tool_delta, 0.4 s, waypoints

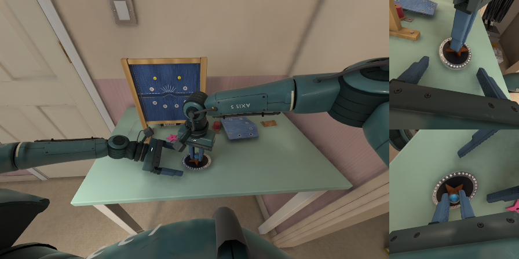R 7 394 303, 1 100 0, -94 1 34, 21. L -55 414 300, 91 40 5, 5 0 -100, 98. Base. Camera 433, 0 66 75, 100 0 0

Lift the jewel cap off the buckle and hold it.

R500500502500500401479 L499500500501500499500
